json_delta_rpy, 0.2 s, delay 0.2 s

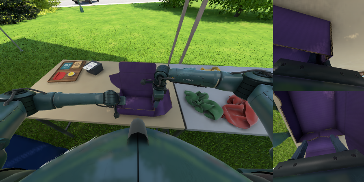R 443 -111 84, 0 0 -100, 100 -3 0, 76. L 464 119 32, 50 -3 -86, 6 100 0, 13. Base. Head 1 49. Camera 106 1 552, 66 1 -75, 1 -100 0

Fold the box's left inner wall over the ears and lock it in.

{"left": {"position": {"x": 0.1, "y": 0.1, "z": -0.5}, "rotation": {"roll": 0.1, "pitch": -0.1, "yaw": -0.1}, "grip": 0.06}}
